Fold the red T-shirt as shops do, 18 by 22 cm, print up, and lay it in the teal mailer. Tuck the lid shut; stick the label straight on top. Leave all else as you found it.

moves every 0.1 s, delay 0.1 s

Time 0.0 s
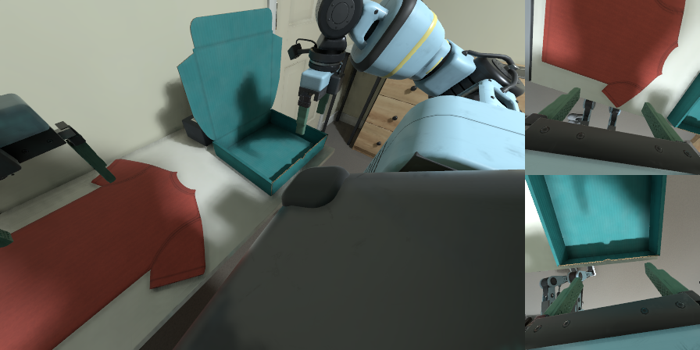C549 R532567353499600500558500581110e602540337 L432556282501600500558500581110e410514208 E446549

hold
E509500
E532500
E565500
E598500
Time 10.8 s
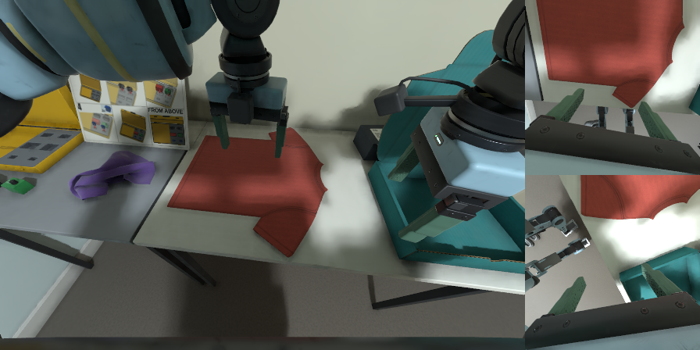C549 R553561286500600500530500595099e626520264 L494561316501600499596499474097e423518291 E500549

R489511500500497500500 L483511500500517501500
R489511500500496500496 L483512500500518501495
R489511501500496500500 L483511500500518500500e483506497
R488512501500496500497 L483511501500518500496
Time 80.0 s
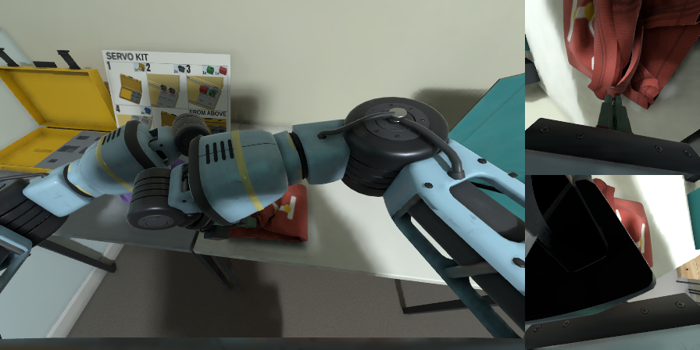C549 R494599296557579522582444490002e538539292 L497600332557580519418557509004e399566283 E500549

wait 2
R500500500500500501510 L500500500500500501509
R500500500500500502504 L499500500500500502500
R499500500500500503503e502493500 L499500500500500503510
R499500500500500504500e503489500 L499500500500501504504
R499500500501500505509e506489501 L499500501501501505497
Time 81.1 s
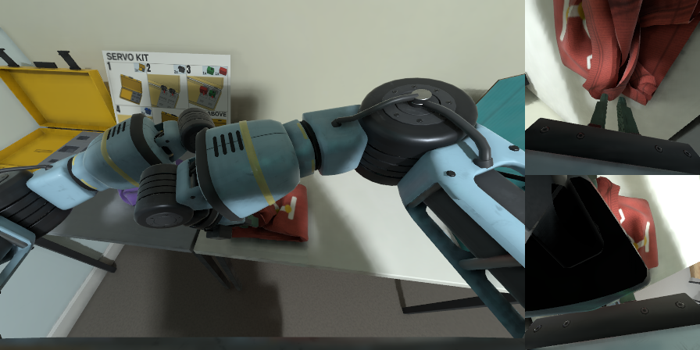C549 R493599296548585523588453489018e541534293 L496600333548586519412547510018e402563285 E500549

R498500501501500509500e511494502 L497501500501500509500
R497501500501500509500 L498500500500500509500
R496500501501500509500 L497500500501500508500
R495501501501500508500 L495501501501500508500
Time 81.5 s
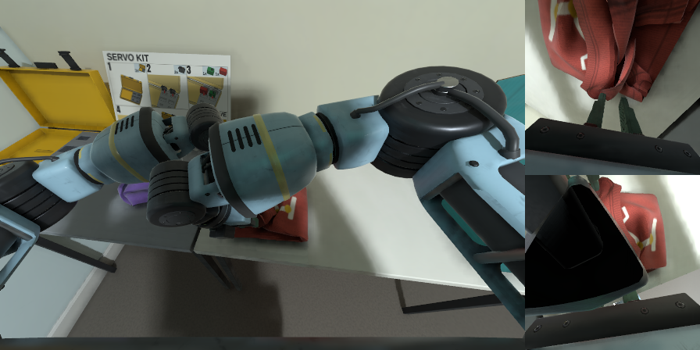C549 R492600297537590524593465489024e546531294 L495601333537591520407535511024e406560288 E500549

R494502501501500508500 L493501500501500509500
R492502501501500509500 L492501500501500509500
R491501501501500509500 L491501500501500509500
R490501501501500509500 L490502500501500509500
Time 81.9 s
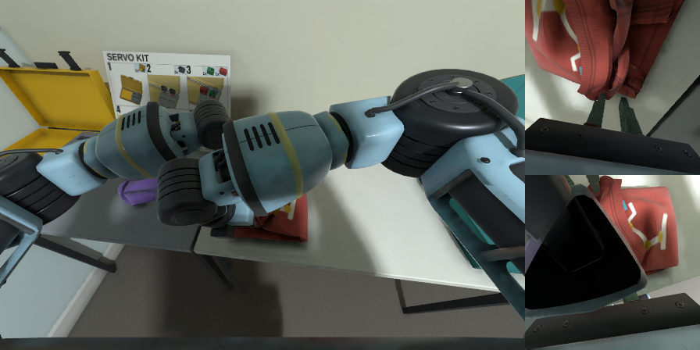C549 R490600297525593525597477488024e550532295 L492601333525594521403523511024e408557289 E500549

R490502501501500508500 L490501500501500508500
R490501501501500507500 L490500500501500507500
R489501501501500506500 L489500500501500506500
R488501502500500504500e495498499 L488501500500500504500
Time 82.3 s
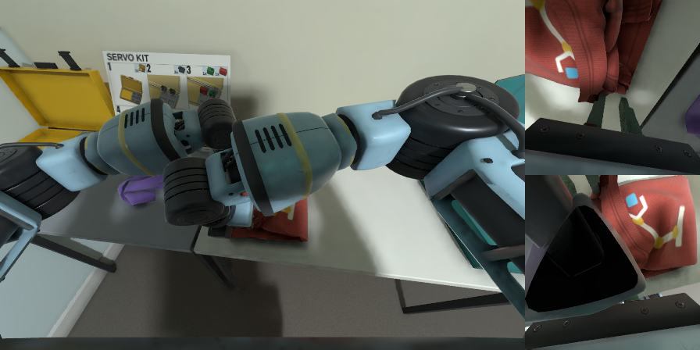C549 R485601297514595527599489488024e552534295 L487602333513596523401511512024e409554290 E500549

R487500502500500503500e493499499 L487500500500500503500
R486500502501500503500 L486500500500500503500e492495498
R487501501501500503500 L486500501501500503500
R488500501500500503500 L487500501501500503500
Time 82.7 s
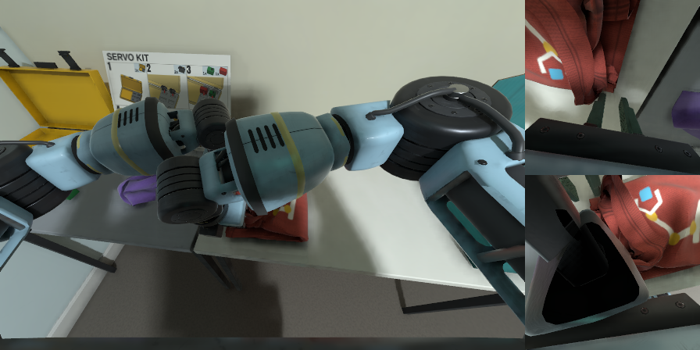C549 R480601298508596527599495488024e550534295 L482602333508597523401505512024e407553289 E500549

R489500501500500503500 L489501500500500503500
R490500501500500503500 L490500501500499503500
R492498501500500503500 L492498501500499503500
R494495501 L494495501500500502500
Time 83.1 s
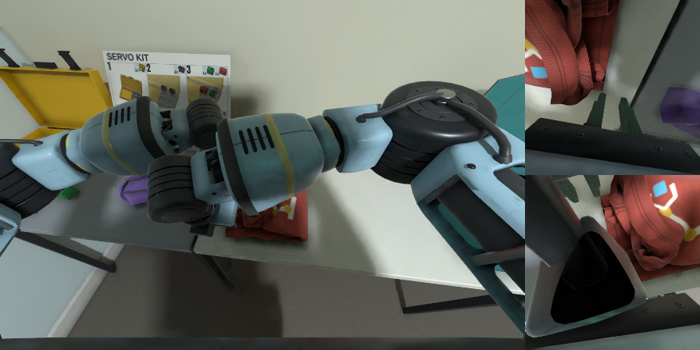C549 R475601298504596527599499488024e547535295 L477602333504597524401501512024e404552288 E500549

R495492501501500502500 L495491501500500502500
R494488501 L495488500
R495485501500500502500 L496486500500500501500
R496485501 L496485500500500501500
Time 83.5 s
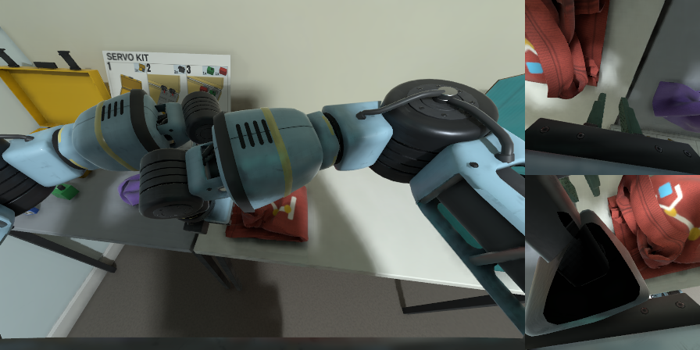C549 R472597299501596528599502488024e547534294 L474598333501597524401498511024e403549288 E500549

R498486501500500501500 L497485501500500502500
R498487500500500501500 L498487500
R499489500e501492499 L499489500
R500491500e501492499 L500491500
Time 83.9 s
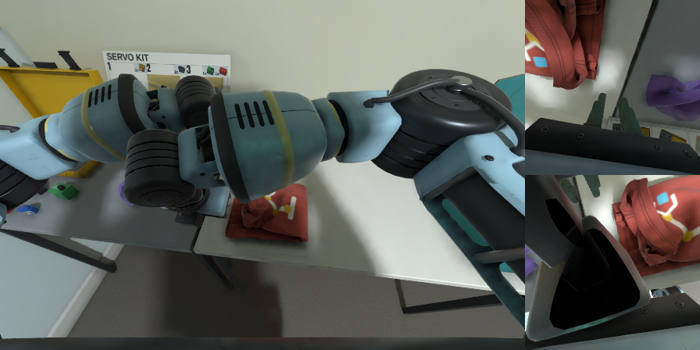C549 R471591299499596528599504488024e547531294 L473592334499597524401496511024e403546288 E500549

R500494500501500501500 L500494501501500501500
R500497500 L500497500
R500498500500500500500 L500498500500500500500
hold
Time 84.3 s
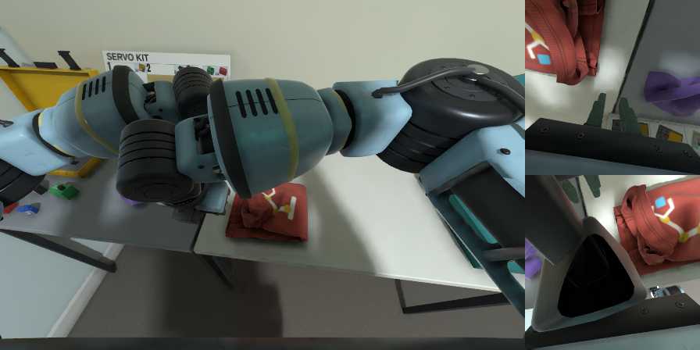C549 R471588299498596529599505488024e548529294 L473589334498597525401495511024e404545289 E500549

hold
R500501500
hold
hold
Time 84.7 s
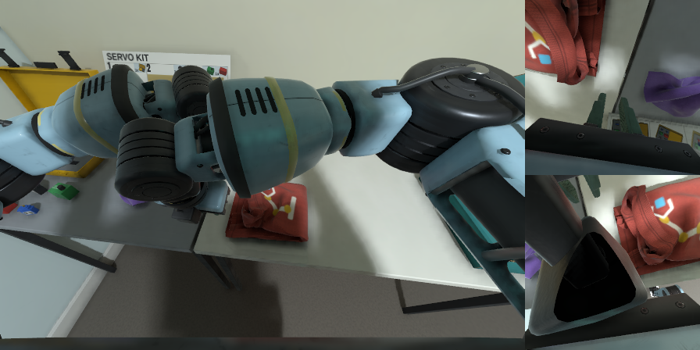C549 R471588299499596528599505488024e547529294 L473589334498597525401495511024e403544289 E500549

R500499500500499500500 L499499500
R502498501499498500500 L498498499499498500500
R503497502499496501500 L495497497499496499500
R505497502499494501500 L493496496499495499500
R507495502499492501500 L491494495498493499500
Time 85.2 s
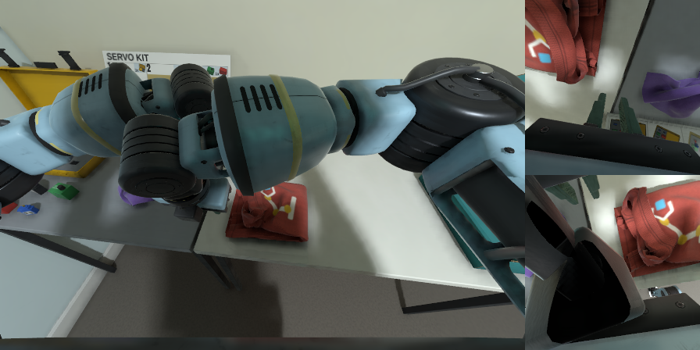C549 R471588299497596528599505491024e549529294 L472589333498597524400496508024e403544288 E500549

R508494503498490501500 L489492494497491499500
R510493504498488501500 L487490493496488499500
R512493504498486502500 L485489492496487498500e490493495
R513493505498485502500 L484489491496486498500e487493493
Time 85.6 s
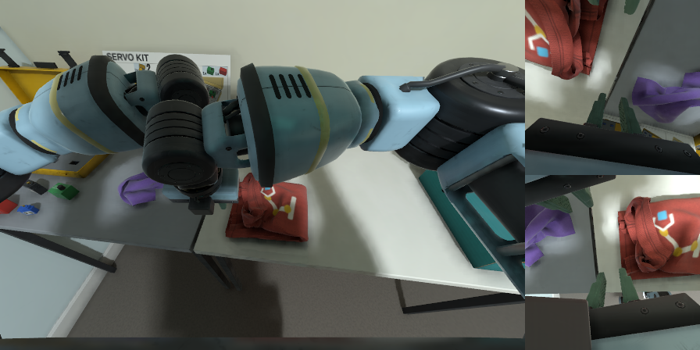C549 R475585301492597525600507506024e556529295 L467585331497598519400498495024e400543287 E500549

R514494505497485501500 L484491491496486498500
R514496504497484501500 L485492491495486498500
R514497504497484502500 L486492490495486498500
R515498504498485502500 L486492491497487499500
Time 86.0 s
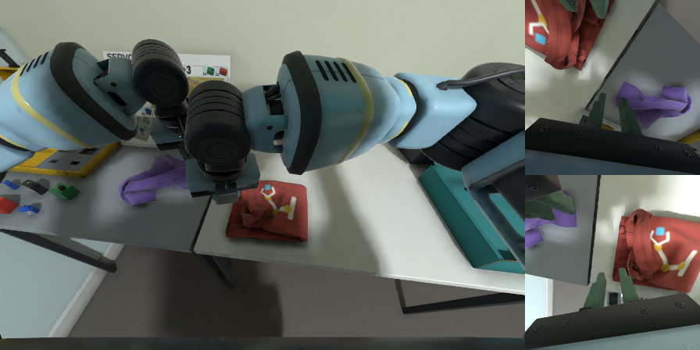C549 R481583303485597518595510529024e566531296 L460581327497599512403500474024e395541284 E500549

R516499505499485502512 L486494491498489499503
R517500506500484502500e525503497 L487494491499490499500
R518501506502484502517 L487494491499490499500e487493491
R520502506504484502500 L487494491499489499500e488491491
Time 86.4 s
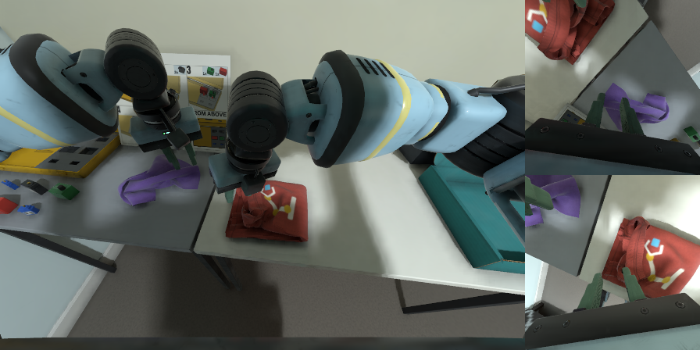C549 R488582305478597512585513550036e577533295 L454578323497600508410501457027e390541281 E500549

R521503506504483503510 L487494491499489499503e490494492
R521503507504483503500 L488495490499490499500e489496491
R521504507504483502511 L488495491499490499500
R521505507504483502500 L488495490499490499500
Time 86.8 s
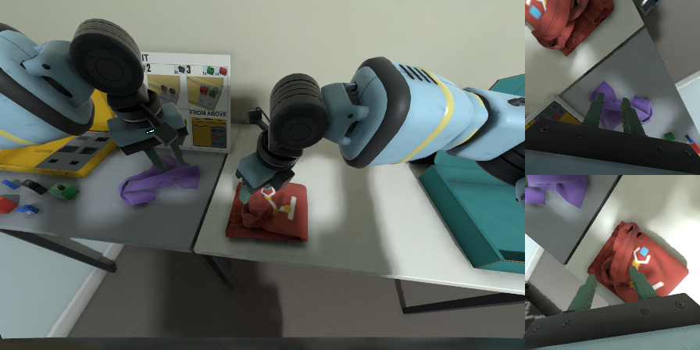C549 R497583308471595512569513571058e589536292 L449575319497600507418501443030e385538277 E500549

R521506506503483503511 L488495490498489499503
R519506505503484503500 L489495490498489499500e491493491
R517506505504484502511 L489496490499490499500e490488489
R514507504504483502500 L488496490499490499500
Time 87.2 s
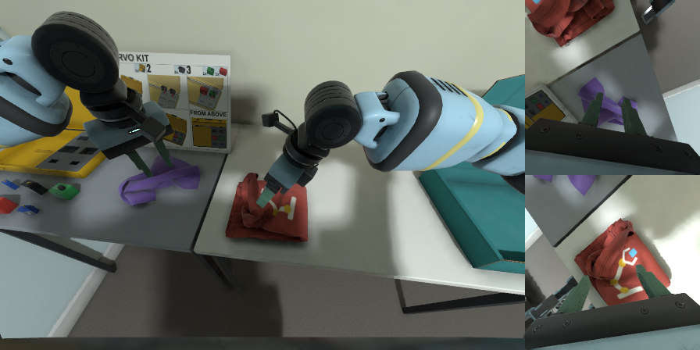C549 R505585310464593509549511587080e600541288 L444573314498600504428501431033e380536273 E500549

R511507503504483503504 L489496490499490499503
R508508502504486503500 L490496491499490499500
R506509502503490503500 L491497491499490499500
R503510502503492503500 L491498490499490499500
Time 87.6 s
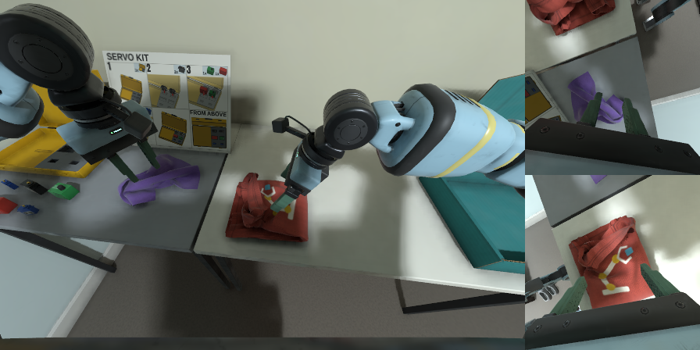C549 R510588312459591505526506596095e606545285 L439571310499600503439501420036e376534268 E500549

R503512501504494503500 L491499490499490499503
R502512501503495502500 L492499491499491500500
R501511501502496502500 L494499492499493500500
R500509501502497502500 L495499494499494499500
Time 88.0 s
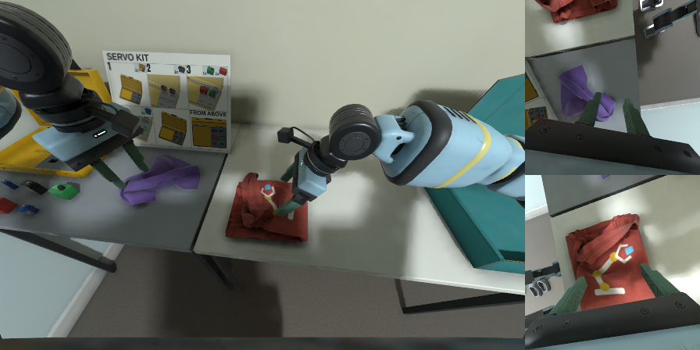C549 R512593313455589505516502599095e609549283 L435571306499600501452501412039e373534264 E500549

R500507500502497502500 L496500496499495499500
R500505500 L497500497500497500500
R500503500 L499500498500498500500
R500501500500499500500
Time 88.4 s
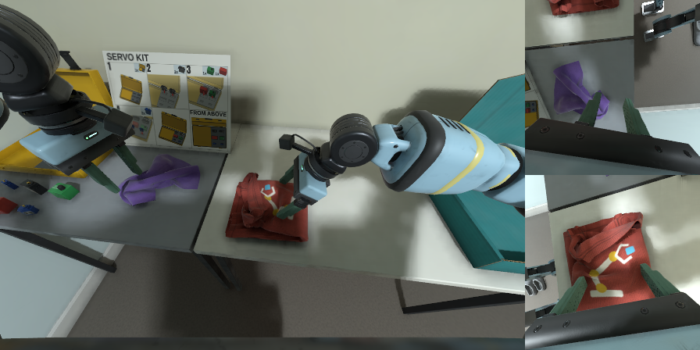C549 R512596313452588505512500599095e610552282 L433571304500600500458500409039e371535262 E500549

L500500500
hold
hold
R500501500
R499501500
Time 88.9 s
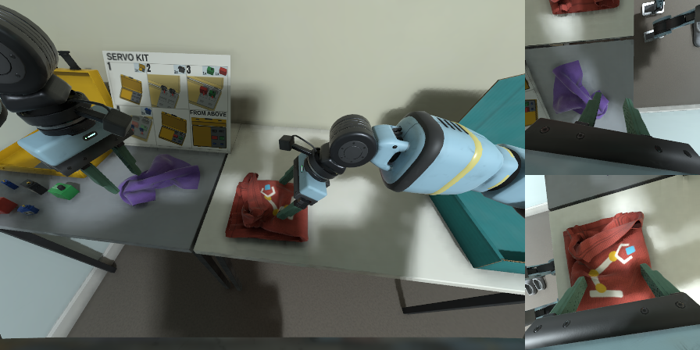C549 R512596313452588505511500599095e610552282 L433570304500600500459500409039e371535262 E500549

R498502500
R498502500
R497503500
R496503501500501500500
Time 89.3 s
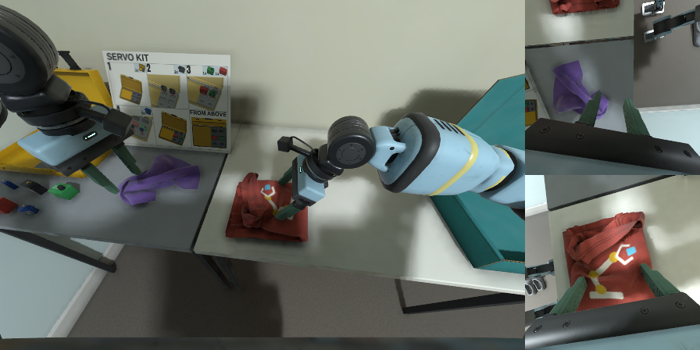C549 R511597313452588505511500599095e609552282 L433571304500600500459500409039e371535262 E500549

R494504501e496498503
R493504501
R492503501
R491503500
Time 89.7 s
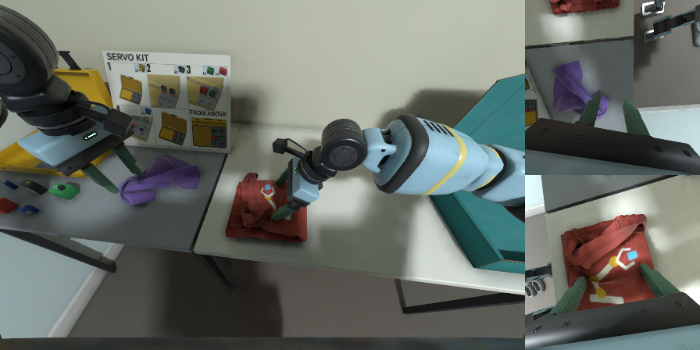C549 R508599313452588505512500599095e607552284 L433571304500600500459500409039e371535262 E500549

R489503500501500499500
R488502501
R488501501500500499500
R488501501499500498500
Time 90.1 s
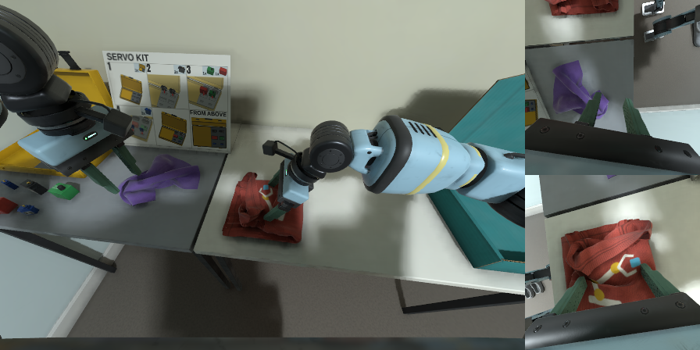C549 R504600313453588506512500599095e603553286 L433571304500600500459500409039e371535262 E500549

R487501501
R487501500500500499500
R487501500500500499500
R487501501500500498500
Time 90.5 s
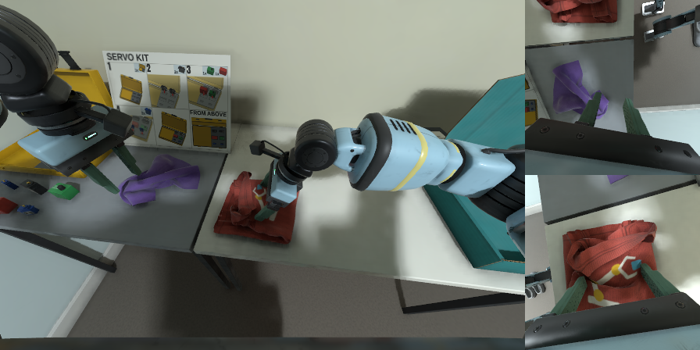C549 R498600313455589505512500599095e597553289 L433571304500600500459500409039e371535262 E500549

R487501500500500497500
R487500500500500497500
R488500500500500497500
R488501499500501496500
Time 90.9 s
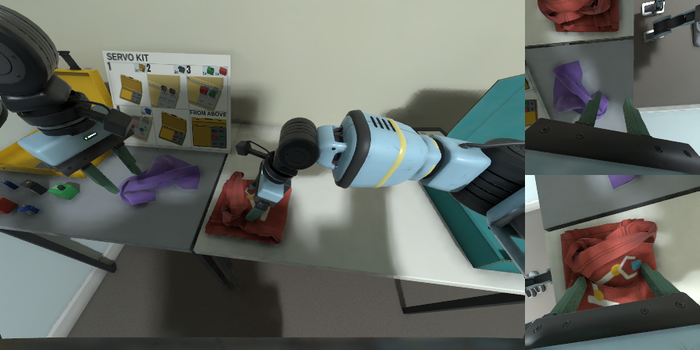C549 R492601314459591505512500599095e591552292 L433571304500600500459500409039e371535262 E500549

R487501499500500496500e482493506
R487500499500500496500
R487501498499500496500
R487501499499500496500
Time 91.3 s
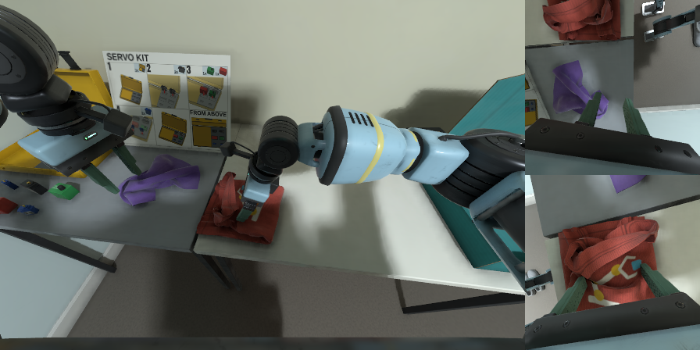C549 R487601313465593505512500599095e583550294 L433571304500600500459500409039e371535262 E500549

R487501499500500495500
R487500499500500495500
R486501500500500496500
R486501501499500496500
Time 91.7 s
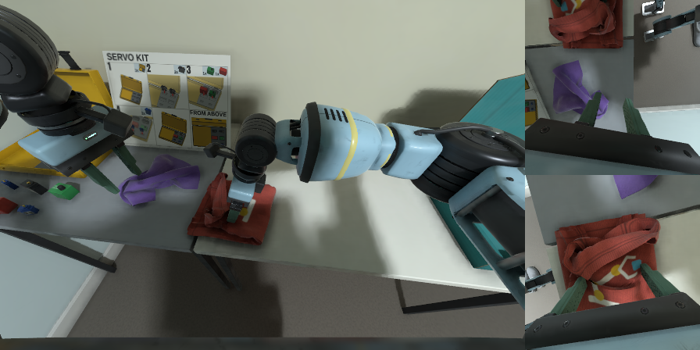C549 R481601313471596504512500599095e574548296 L433571304500600500459500409039e371535262 E500549

R485501501499500495500
R484501500500500495500
R485501500500500496500
R486501501500500496500
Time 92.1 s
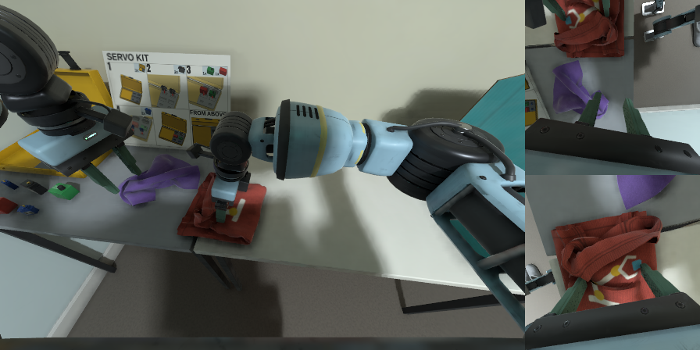C549 R475602313478598503512500599095e564547297 L433571304500600500459500409039e371535262 E500549

R487501501500500495500
R488501500500500495500
R491499500499500497500
R493496501499500498500e487493499
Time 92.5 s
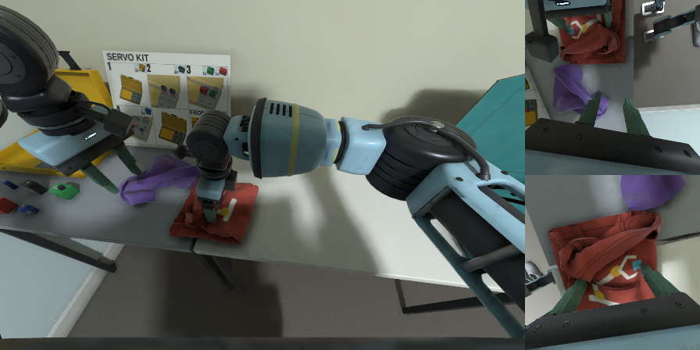C549 R469602313485599502512500599095e554546296 L433571304500600500459500409039e371535262 E500549

R494491501500500498500
R494488501501500498500
R495487500
R496486501500500499500
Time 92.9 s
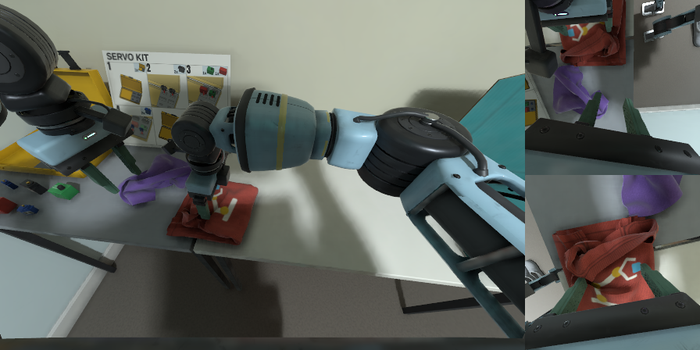C549 R467598313488599502512500599095e549543295 L433570304500600500459500409039e371535262 E500549

R498487501 L500500500
R498488500500500499500
R499490500
R499493500500500499500
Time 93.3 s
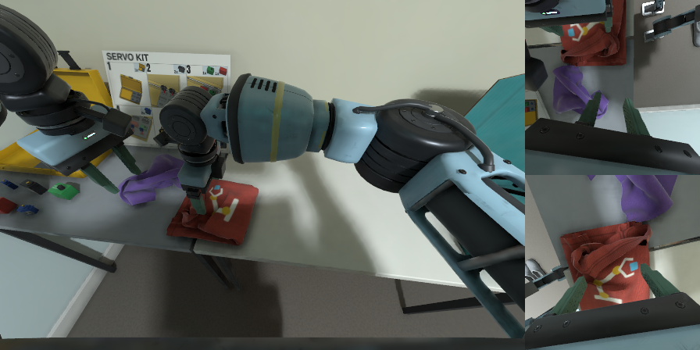C549 R466592313489599502512500599095e547540295 L433570303500600500459500409039e371535262 E500549

R500495500
R500497500
hold
hold
